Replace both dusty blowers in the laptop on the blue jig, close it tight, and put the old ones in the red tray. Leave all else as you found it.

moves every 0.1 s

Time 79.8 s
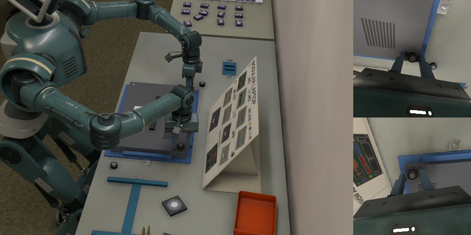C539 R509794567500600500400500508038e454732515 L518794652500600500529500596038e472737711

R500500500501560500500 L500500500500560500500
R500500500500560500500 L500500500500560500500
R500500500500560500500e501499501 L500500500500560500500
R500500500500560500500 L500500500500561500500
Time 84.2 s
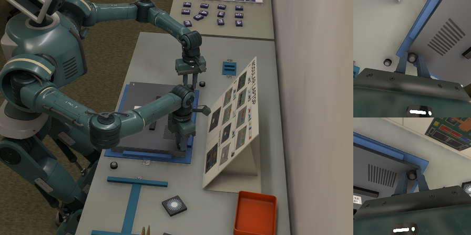C539 R509794567500600501552500415024e454731515 L519794652500600500405500468024e472740710

R499500501500486500500 Le500497501
hold
L500500500500500500500
hold
R499500500500501500514 L500500500500500500514
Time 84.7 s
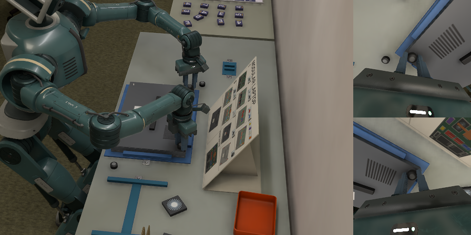C539 R509794567500600501557500418024e454731515 L519794652500600500407500463024e472739710

R499500500500500500500 L500500500500499500500
R500500500500503500500 L500500500500502500500
R500500500500524500500 L500500500500523500500
R500500500500547500500e501499501 L500500500500547500500
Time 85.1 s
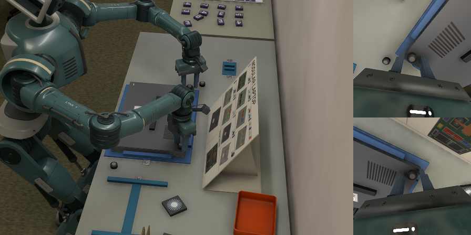C539 R509794567500600501545500411038e454731515 L519794652500600500403500475038e472739710

R500500500500558500500 L500500500500559500500
R500500500500560500500 L500500500500560500500
R500501500500561500500 L500500500500561500500
R500500500500561500500 L500500500500561500500
